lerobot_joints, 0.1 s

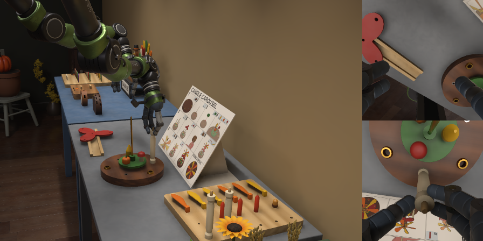R joints -23 29 52 -31 -106 -53, 569 -70 162, 1 0 -100, 27 96 0, 13, tips 0 -16 143, 12 13 146, -12 15 146. L joints 4 39 49 41 -95 92, 665 191 249, -13 -3 -99, 5 -100 3, 75, tips 0 47 145, 12 -46 147, -12 -45 147. Torso joints 826. Base. Camera -458 -1070 685, 72 61 -32, 65 -76 3
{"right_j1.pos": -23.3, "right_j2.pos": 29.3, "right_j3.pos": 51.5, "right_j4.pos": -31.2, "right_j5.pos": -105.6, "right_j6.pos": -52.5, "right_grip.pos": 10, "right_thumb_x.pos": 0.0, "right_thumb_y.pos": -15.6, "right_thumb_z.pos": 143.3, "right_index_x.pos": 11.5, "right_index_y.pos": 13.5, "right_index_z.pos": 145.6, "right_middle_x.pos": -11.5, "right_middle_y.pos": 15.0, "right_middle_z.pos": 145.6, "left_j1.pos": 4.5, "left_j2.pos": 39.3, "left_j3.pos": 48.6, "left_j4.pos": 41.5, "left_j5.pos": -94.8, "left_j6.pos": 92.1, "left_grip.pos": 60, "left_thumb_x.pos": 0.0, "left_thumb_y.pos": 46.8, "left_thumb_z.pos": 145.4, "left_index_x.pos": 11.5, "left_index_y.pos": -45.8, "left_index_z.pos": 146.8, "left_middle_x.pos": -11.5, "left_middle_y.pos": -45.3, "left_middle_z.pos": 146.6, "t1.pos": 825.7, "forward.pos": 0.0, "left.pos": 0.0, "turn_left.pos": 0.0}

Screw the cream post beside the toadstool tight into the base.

{"right_j1.pos": -23.3, "right_j2.pos": 29.9, "right_j3.pos": 50.6, "right_j4.pos": -31.1, "right_j5.pos": -105.8, "right_j6.pos": -52.6, "right_grip.pos": 12, "right_thumb_x.pos": 0.0, "right_thumb_y.pos": -15.9, "right_thumb_z.pos": 143.1, "right_index_x.pos": 11.5, "right_index_y.pos": 15.5, "right_index_z.pos": 145.6, "right_middle_x.pos": -11.5, "right_middle_y.pos": 17.0, "right_middle_z.pos": 145.6, "left_j1.pos": 4.5, "left_j2.pos": 39.2, "left_j3.pos": 48.7, "left_j4.pos": 41.5, "left_j5.pos": -94.9, "left_j6.pos": 92.2, "left_grip.pos": 60, "left_thumb_x.pos": 0.0, "left_thumb_y.pos": 47.5, "left_thumb_z.pos": 145.4, "left_index_x.pos": 11.5, "left_index_y.pos": -45.9, "left_index_z.pos": 146.8, "left_middle_x.pos": -11.5, "left_middle_y.pos": -45.4, "left_middle_z.pos": 146.6, "t1.pos": 825.6, "forward.pos": 0.1, "left.pos": 0.1, "turn_left.pos": 0.0}
